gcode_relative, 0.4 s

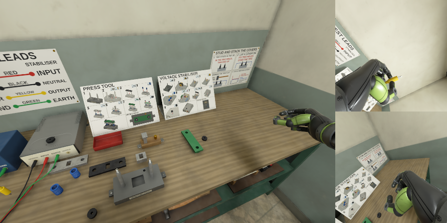R 500 -329 316, 66 57 -50, 65 -76 -1, 13, tips 17 27 106, 17 67 108, 7 43 74, -10 41 66, -22 39 60. L 239 430 774, 60 -75 27, -78 -63 0, 2, tips 18 -34 107, 19 -56 108, 7 -45 63, -10 -43 56, -22 -41 51. Base. Camera 107 9 601, 80 7 -59, 9 -100 0

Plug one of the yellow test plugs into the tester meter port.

T1 G91 G1 X0.0 Y0.0 Z0.0 A0.0 B0.0 C0.0 S12.7
T2 G91 G1 X0.0 Y0.0 Z0.0 A0.0 B0.0 C0.0 S0.5
